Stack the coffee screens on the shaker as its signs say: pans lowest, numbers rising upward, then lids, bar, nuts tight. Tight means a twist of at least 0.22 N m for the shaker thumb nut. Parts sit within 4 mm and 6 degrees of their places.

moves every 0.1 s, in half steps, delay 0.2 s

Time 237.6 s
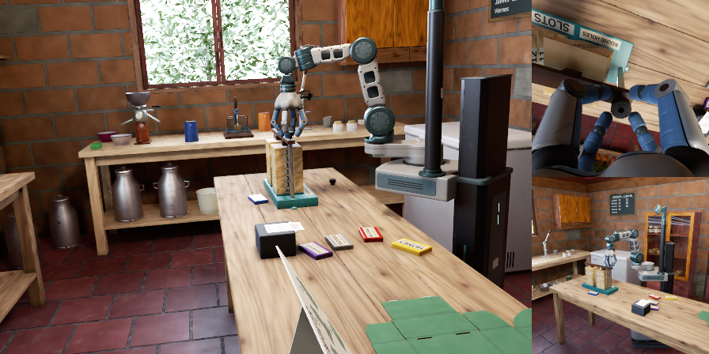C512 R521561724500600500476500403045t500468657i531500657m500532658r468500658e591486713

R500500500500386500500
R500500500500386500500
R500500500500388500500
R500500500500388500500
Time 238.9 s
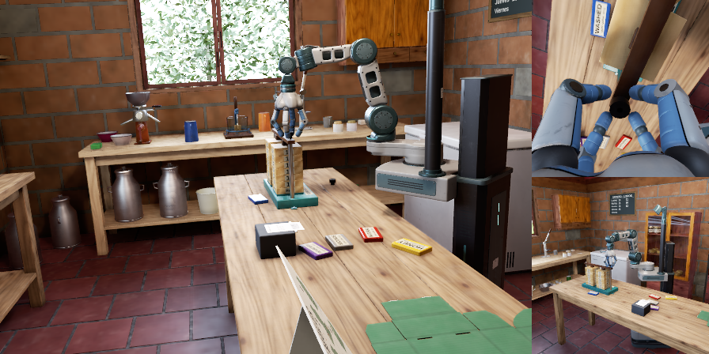C512 R521561724500600500596500472043t500469657i531500657m500531658r469500658e592487720

R500500500500562500500m500495500
R500500500498594499500t500506498i493500497m500494497r507500497e496498482
R500500500498610499500t500510495i487500493m500488494r513500493
R500500500500614500500t500510495i487500493m500488493r514500492
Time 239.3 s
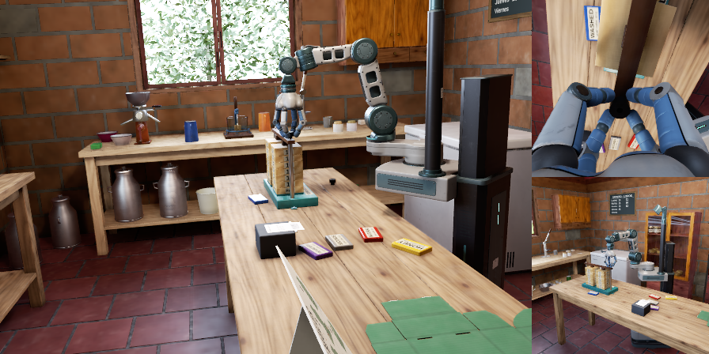C512 R521561724499600500587501450030t500476658i524500658m500525658r476500658e593486720

R501498503500614500500t500507497i491500496m500491496r511500495
R501498503500614500500t500508496i489500495m500489495r513500494
R499498502500614500500t500509496i487500494m500487494r515500493
R499498502500614500500t500510495m500486493r516500492
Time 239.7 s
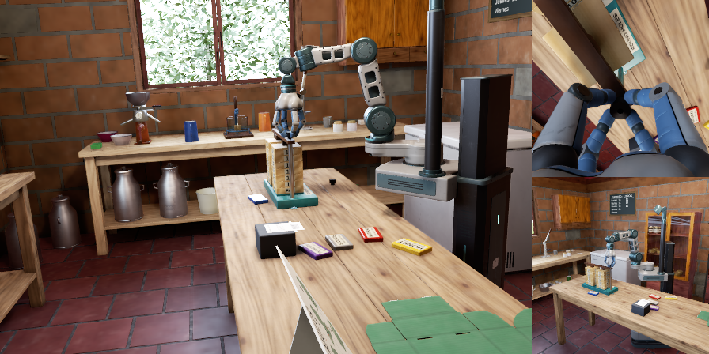C512 R521561724499600500524500403026t500478657i522500656m500523656r477500657e592486716

R499498502500614500500i486500493m500485493
R499498502500614500500r516500492
R499498502500614500500i485500493r517500492
R499496502500614500500t500511495i484500492m500484492e495500477
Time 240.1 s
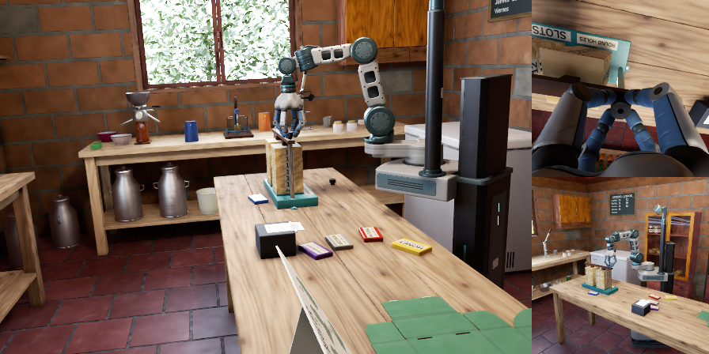C512 R521561724500600500446500416025t500479656i522500656m500523656r478500656e591486712

R499496502500614500500r517500491
R499498502500614500500
R501496503499614502500
R501496503499614502500m500485493
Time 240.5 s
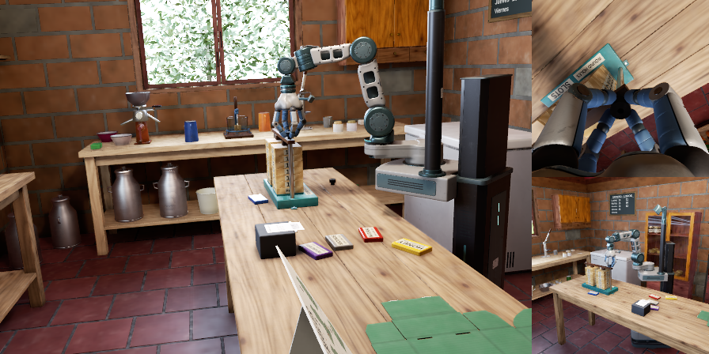C512 R521561724500600500402500482025t500479656i522500656m500523656r478500656e590486708

R501496503500614500500
R501496504500614500500
R501496504500614500500
R501496503500614500500
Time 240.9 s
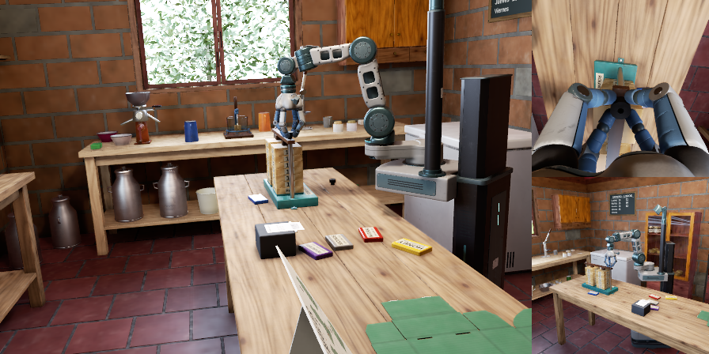C512 R521561724500600500420500559025t500479656i522500656m500523656r478500656e590486704

R501496503500614500500
R501496503500614500500
R501496503500614500500
R501496503500614500500
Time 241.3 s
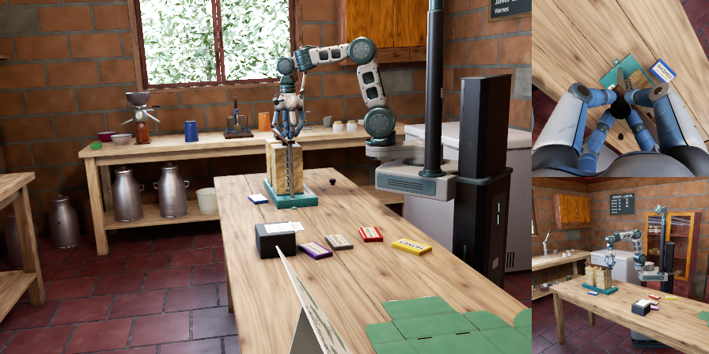C512 R520561724500600500488500599025t500478656i522500656m500522656r478500656e589486701

R501496503500612500500
R501496503500612500500
R501496503500614500500
R502496501502614501500
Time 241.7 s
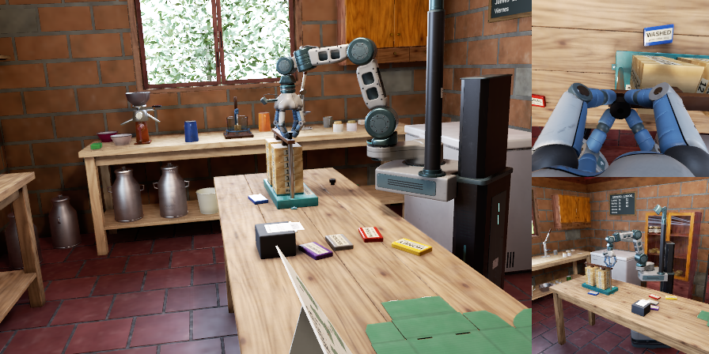C512 R520561724500600500564500577025t500478656i522500656m500522656r478500656e588487699

R502496501502614501500i485501493r517501492
R502496501500606500500
R502496501500568500500
R502496501500526500500
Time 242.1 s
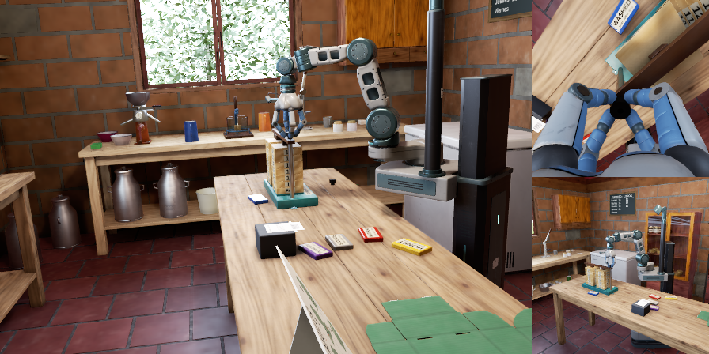C512 R520561724500600500600500506025t500478656i522500656m500522656r478500656e587487696

Rt500509496i488501494m500488495r514501493
R502496501500500500500t500507497i491501496m500491497r511501495
Rt500508497i490501496m500490496r512501495
Rt500507497i491501496m500491496r511501495
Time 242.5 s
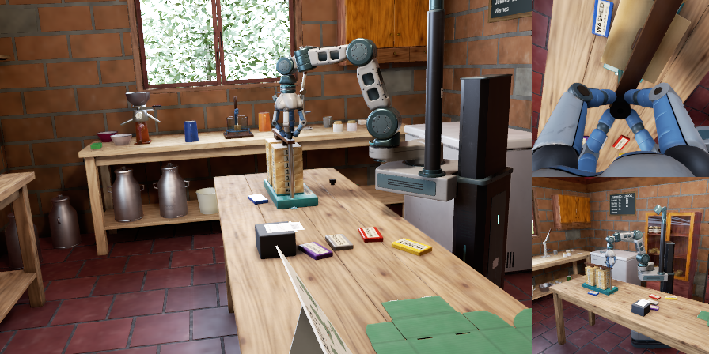C512 R520561724500600500597500475026t500478657i522500656m500523656r477500657e587487696

R502496501500498500500t500504498i495500498m500495498r506500497
R502496501500496500500t500501500i500500499m500500499r500500499
R502496501500490500500t500498500i502500500m500502500r498500500
R502498501500482500500t500496500i504500500m500504500r496500500e498502495
R502498501500456500500t500492499i507500500m500508500r493500500
R500500500500420500500t500492500i507500501m500506501r493500500
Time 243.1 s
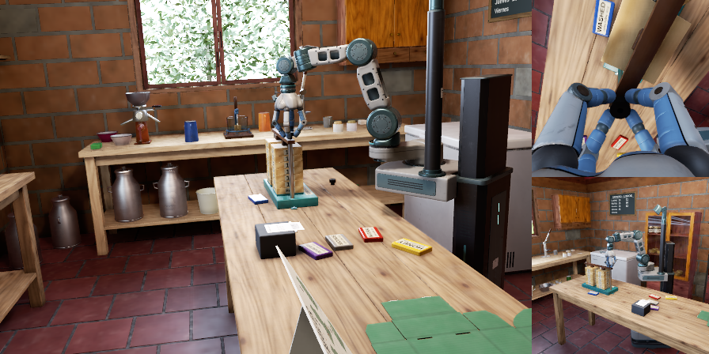C512 R520561724500600500598500479028t500477657i523500656m500524656r475500657e587487696

R500500500500396500500t500495501m500505501
R500500500500388500500t500498501i503500501r498500501
R500500500500386500500
R500500500500386500500
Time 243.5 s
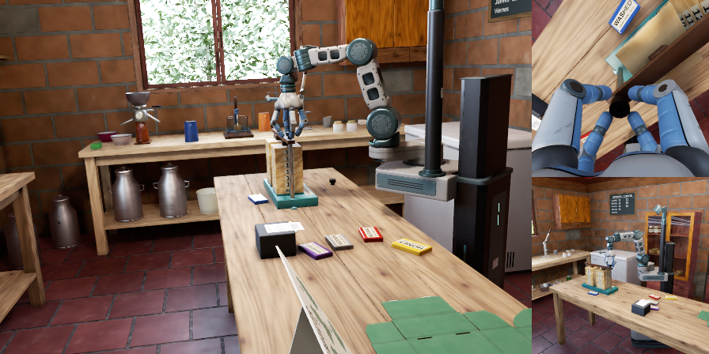C512 R521561724500600500596500528043t500469657i530500657m500530657r469500657e587487696

R499500502500386500500i501500500
R500500500500386500500
R500500500500388500500
R502500501500388500500
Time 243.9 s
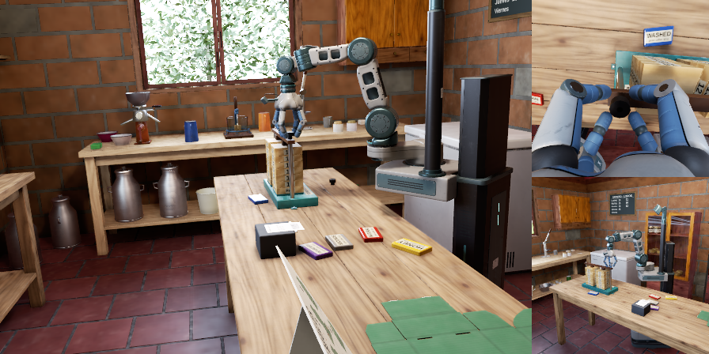C512 R521561724500600500545500589044t500468658i531500658m500531657r468500658e588487699

R502498501500386500500
R500498500500386500500
R500500500500386500500e501498511
R500500500500386500500
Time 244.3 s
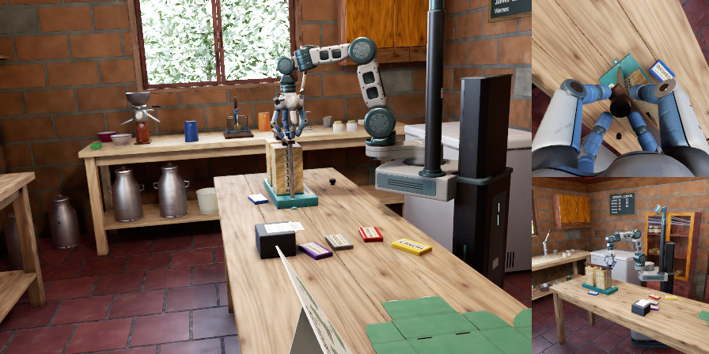C512 R521561724500600500466500594044t500468658i532500657m500531657r468500658e589486702

R500500500500388500500
R499500502500388500500
R499500502500386500500
R500500500500386500500
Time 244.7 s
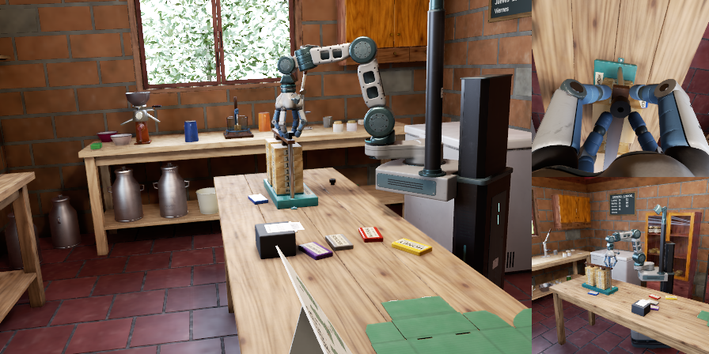C512 R521561724499600500408500539044t500468658i532500657m500532657r468500658e590486705

R502500501500386500500
R502500501500386500500
R500500500500388500500
R500500500502388501500
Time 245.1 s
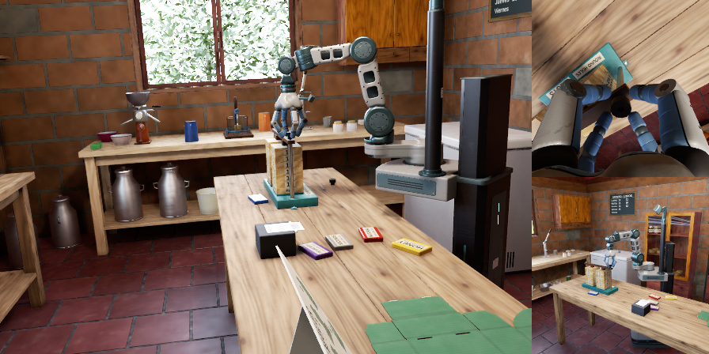C512 R521561724500600500408499460044t500468658i532500657m500532657r468500658e591486709

R500500500502386501500
R500498500500386500500
R500500500500388500500
R500500500500388500500
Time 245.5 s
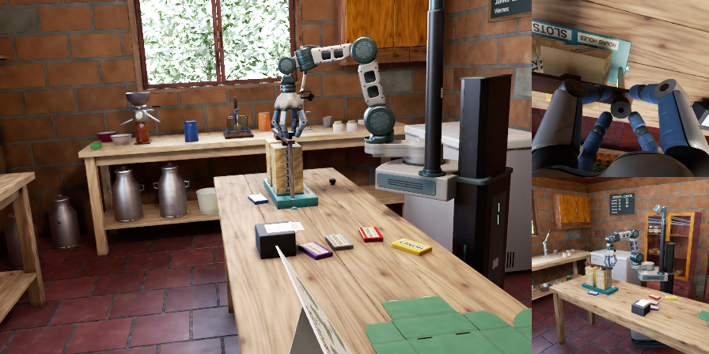C512 R521561724500600500467500406044t500468658i532500657m500532657r468500658e592486713

R500500500500386500500e501502511
R500498500500386500500
R500500500500386500500
R502500501500386500500
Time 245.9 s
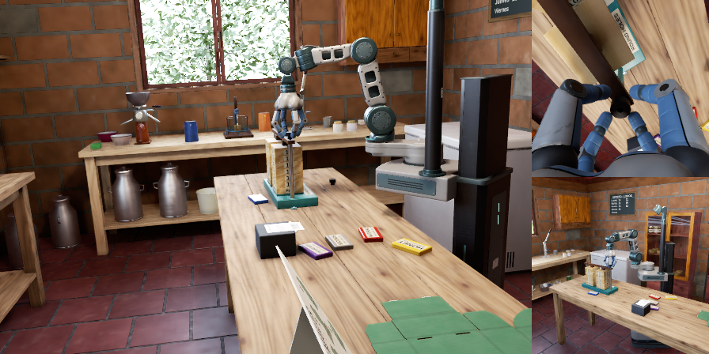C512 R521561724500600500546500411044t500468658i532500657m500532657r468500658e592486717

R502500501500412500500
R500500500500454500500
hold
hold
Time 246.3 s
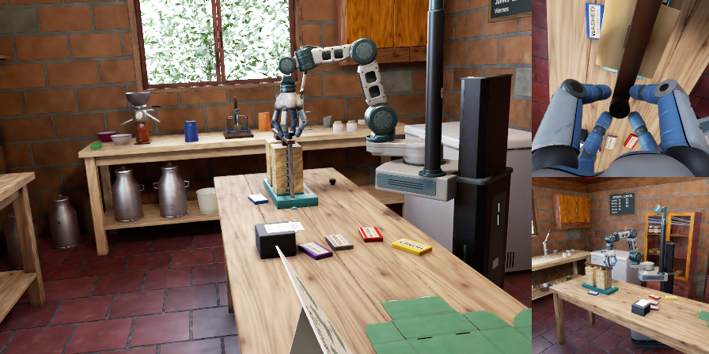C512 R521561724500600500594500467044t500468658i532500657m500532657r468500658e592486720

hold
R500500500499504502500t500505500i495500500m500495500r506500500
R500502500499506502500
R502502501500514500500t500505500i495500500r506500500
